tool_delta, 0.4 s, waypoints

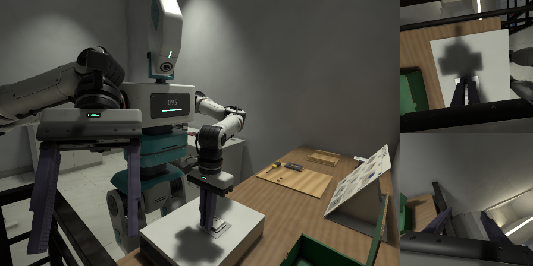R -125 177 205, 19 76 -62, -96 0 -29, 88. L 37 388 511, 0 100 0, -75 0 66, 8. Base. Camera 1296, 1 23 97, 100 -4 0

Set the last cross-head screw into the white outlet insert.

L500500503500500500492 B500500500
